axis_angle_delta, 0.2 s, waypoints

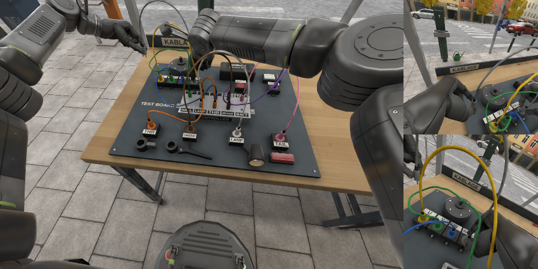R 660 114 67, 0 22 -97, 100 -1 0, 4, tips 15 33 124, 15 60 126, 6 44 74, -10 40 66, -22 39 60. L 712 312 130, -6 -67 -74, -100 9 0, 1, tips 14 -36 124, 16 -59 127, 7 -44 65, -10 -42 58, -22 -40 53. Base. Camera 150 13 419, 57 9 -82, 12 -99 -2

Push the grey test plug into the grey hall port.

right position: 0.0 0.0 -0.1; rotation: 0.98 -0.17 -0.12 0.5; gripper: 0.0; thumb: 0.2 1.8 -0.6; index: 0.4 -2.0 -0.7; middle: 0.0 0.0 -0.1; ring: 0.0 0.0 -0.1; little: 0.0 0.0 -0.1
left position: 0.0 -0.1 0.1; rotation: -0.60 -0.61 0.53 0.4; gripper: 0.0; thumb: 0.1 -0.8 -0.2; index: 0.1 0.8 -0.2; middle: 0.0 0.0 0.0; ring: 0.0 0.0 0.0; little: 0.0 0.0 0.0
base: 0.0 0.1 0.0
